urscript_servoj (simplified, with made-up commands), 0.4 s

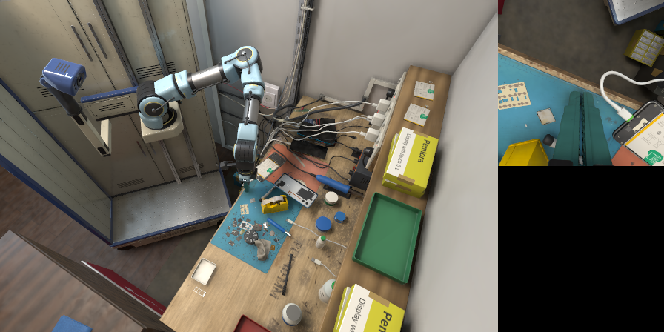R joints 1 73 -79 116 -101 -73 93, 438 -506 18, -2 0 -100, 45 89 -1, 3. Torso joints 590. Camera 317 -1052 970, 14 56 -82, 96 -28 -3
servoj([0.0171, 1.2811, -1.3808, 2.0316, -1.7703, -1.2699, 1.6240])
rq_move(246)
set_torso([0.590])

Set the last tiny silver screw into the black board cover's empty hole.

servoj([0.0068, 1.2284, -1.3886, 2.0240, -1.8246, -1.2522, 1.1753])
rq_move(238)
